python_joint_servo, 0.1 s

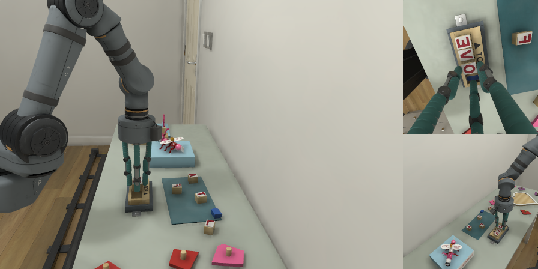R joints 37 -77 16 131 -10 39 89, 391 75 64, -1 -1 -100, 86 51 -1, 36. Torso joints 653. Camera 419 -780 508, 17 93 -32, 99 -16 5
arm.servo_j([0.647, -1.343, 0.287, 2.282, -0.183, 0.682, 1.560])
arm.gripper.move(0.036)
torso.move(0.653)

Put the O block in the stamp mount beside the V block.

arm.servo_j([0.651, -1.345, 0.318, 2.288, -0.171, 0.639, 1.570])
arm.gripper.move(0.033)
